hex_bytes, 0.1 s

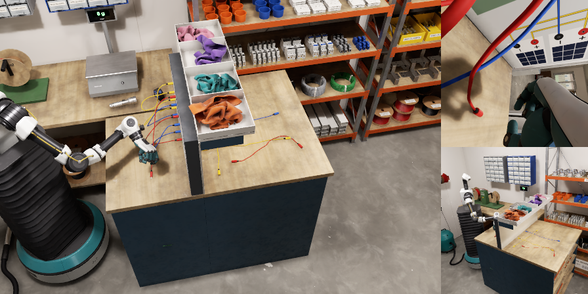R -410 1603 1367, -10 81 -58, 96 -8 -28, 8, tips 17 30 107, 18 63 108, 6 43 74, -10 40 66, -21 39 60. Base. Camera 1691, -2 73 68, 100 3 0

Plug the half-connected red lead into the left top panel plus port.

868816870800800800EA9800800800800800800800800800800800800800800800800800800
